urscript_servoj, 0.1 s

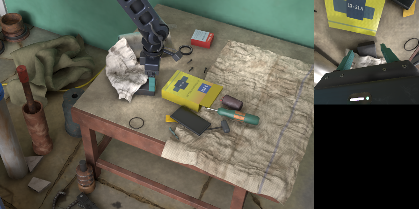R joints -4 80 -8 74 17 28 33, 946 -93 58, 0 0 -100, -72 -69 0, 79. Camera 172 -1022 1246, 44 51 -74, 76 -65 0
servoj([-0.0692, 1.3908, -0.1363, 1.2850, 0.2995, 0.4842, 0.5809])
rq_move(72)

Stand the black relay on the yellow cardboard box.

servoj([-0.0689, 1.4103, -0.1383, 1.2623, 0.3029, 0.4882, 0.5891])
rq_move(88)
